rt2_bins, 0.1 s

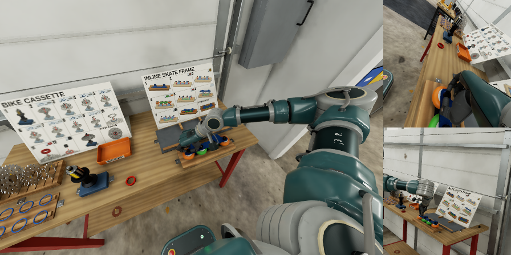R 425 -143 50, 0 0 -100, 35 94 0, 6, tips 18 32 106, 18 61 108, 7 44 63, -10 42 57, -22 41 51. Base. Head -23 48. Camera 125 -35 574, 62 -26 -74, -39 -92 0

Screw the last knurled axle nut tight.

0 128 128 128 128 128 106 255 128 128 128 128 128 128 128 129 127 127 129 127 128 128 128 128 128 128 128 128
